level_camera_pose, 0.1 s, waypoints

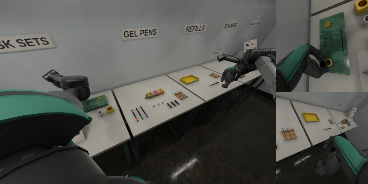R 486 313 446, 0 100 -1, 50 0 87, 26, tips 16 19 107, 16 76 108, 6 43 75, -10 40 66, -22 39 60. L -505 486 515, -20 94 -29, -52 -35 -78, 14, tips 19 -27 124, 24 -53 125, 7 -59 125, -10 -41 57, -22 -41 51. Base. Head 35 38. Camera 580, -1 63 78, 100 2 0
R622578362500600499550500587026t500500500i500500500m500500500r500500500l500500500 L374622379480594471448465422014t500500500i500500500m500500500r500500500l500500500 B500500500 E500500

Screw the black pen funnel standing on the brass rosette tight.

R621578362500600499550501587027r500499499 L374622378471594481420465451001t497476492i497509496m499512494r500498499l501501500 B500500501
